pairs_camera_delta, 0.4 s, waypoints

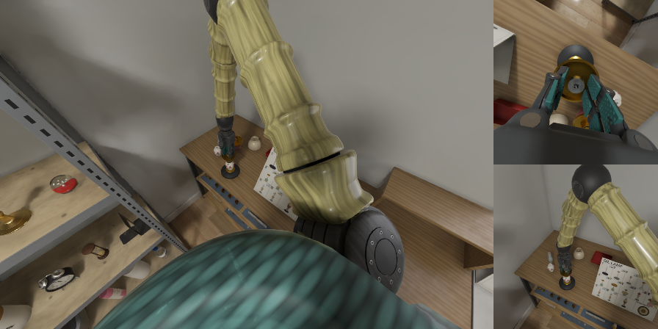R -108 -73 969, -1 64 77, -83 -43 35, 37. Base. Head -39 50. Camera 879, 0 -65 -76

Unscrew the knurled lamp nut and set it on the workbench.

position x=+0 y=+0 z=-1 rotation rx=-0.4 ry=+35.2 rz=+41.9 | base forward=+0 left=+0 turn_left=+0.0 | head pan=+0.1 tilt=-0.1
